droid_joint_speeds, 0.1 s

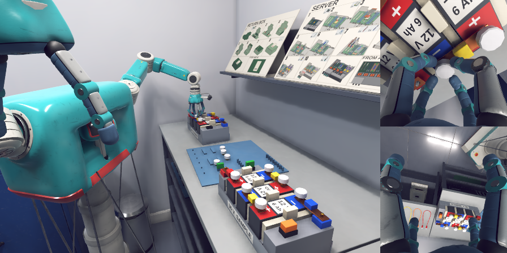R joints 122 88 -86 89 -61 115 121, 387 -419 1275, -1 0 -100, 0 100 0, 126, tips 0 -73 123, 72 0 123, 0 72 123, -72 0 123. L joints 59 121 -80 108 -71 68 -56, 276 608 990, 0 1 -100, 58 -81 -1, 30, tips 0 21 123, 22 0 123, 0 -22 123, -21 0 122. Torso joints 458. Base. Camera 587 -578 1341, -27 91 -32, 96 26 -7

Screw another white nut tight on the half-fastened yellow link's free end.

[0.00, 0.00, 0.00, 0.00, 0.00, 0.00, 0.00, 0.00, 0.000, 0.000, 0.000, 0.000, 0.000, 0.000, 0.000, 0.000, 0.000, 0.000, 0.000, 0.000, 0.00, 0.00, 0.00, 0.00, 0.00, -0.01, 0.00, 0.77, 0.000, 0.000, 0.000, -0.017, 0.000, 0.001, 0.000, 0.014, 0.000, 0.000, 0.000, 0.000, 0.000, 0.000, 0.000, 0.00]
